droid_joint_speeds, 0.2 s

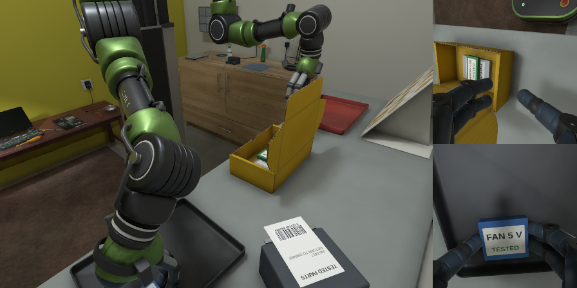R joints 22 26 47 -42 -66 -93, 560 -486 22, 0 -1 -100, 7 100 -1, 52, tips 0 -35 145, 12 34 146, -12 34 147. L joints -3 1 102 -10 -103 -88, 469 153 133, 2 -50 -87, -3 87 -50, 30, tips 0 24 145, 12 -23 146, -12 -23 146. Torso joints 772. Base. Camera 794 -556 435, -59 62 -52, 74 68 -3

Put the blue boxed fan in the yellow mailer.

[0.00, -0.16, 0.59, 0.11, -0.32, -0.31, 0.71, 0.000, -0.009, 0.002, 0.000, 0.006, 0.001, 0.000, 0.010, 0.002, 0.00, 0.00, 0.00, 0.00, 0.00, 0.00, 0.77, 0.000, 0.000, 0.000, 0.000, 0.000, 0.000, 0.000, 0.000, 0.000, 0.000, 0.000, 0.000, 0.00]
